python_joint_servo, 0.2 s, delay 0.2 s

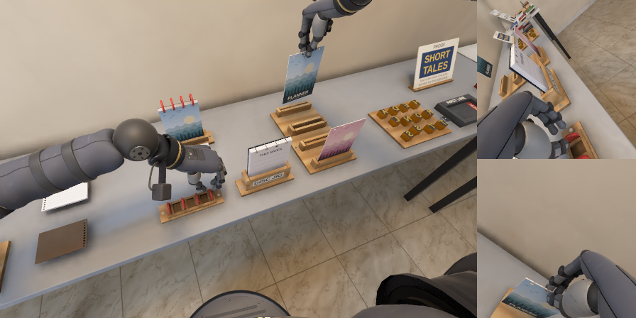R joints -48 132 46 90 98 -44 29, 637 -296 262, 5 1 -100, 99 16 5, 0, tips 15 41 124, 24 52 126, 6 54 125, -9 40 62, -21 40 56. L joints 66 36 -80 115 73 -58 -4, 419 -1 65, 0 0 -100, -16 99 0, 13, tips 15 -32 125, 24 -60 125, 6 -60 125, -10 -40 66, -21 -40 59. Torso joints 652. Base. Camera 123 -15 555, 59 -12 -80, -20 -98 0
right.servo_j([-0.843, 2.296, 0.800, 1.578, 1.712, -0.769, 0.509])
right.gripper.move(0.000)
right.move_thumb(0.015, 0.041, 0.124)
right.move_index(0.024, 0.052, 0.126)
right.move_middle(0.006, 0.054, 0.125)
right.move_ring(-0.009, 0.040, 0.062)
right.move_little(-0.021, 0.040, 0.056)
left.servo_j([1.156, 0.621, -1.391, 2.005, 1.281, -1.006, -0.078])
left.gripper.move(0.013)
left.move_thumb(0.015, -0.032, 0.125)
left.move_index(0.024, -0.060, 0.125)
left.move_middle(0.006, -0.060, 0.125)
left.move_ring(-0.010, -0.040, 0.066)
left.move_little(-0.021, -0.040, 0.059)
torso.move(0.652)
base.move(0.000, 0.000, 0.000)

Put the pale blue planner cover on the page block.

right.servo_j([-0.592, 2.233, 0.774, 1.894, 1.657, -0.906, 0.739])
right.gripper.move(0.001)
right.move_thumb(0.016, 0.052, 0.121)
right.move_index(0.022, 0.046, 0.124)
right.move_middle(0.006, 0.050, 0.123)
right.move_ring(-0.010, 0.040, 0.058)
right.move_little(-0.021, 0.040, 0.053)
left.servo_j([1.156, 0.620, -1.391, 2.006, 1.279, -1.006, -0.077])
left.gripper.move(0.012)
left.move_thumb(0.015, -0.033, 0.125)
left.move_index(0.024, -0.060, 0.126)
left.move_middle(0.006, -0.060, 0.126)
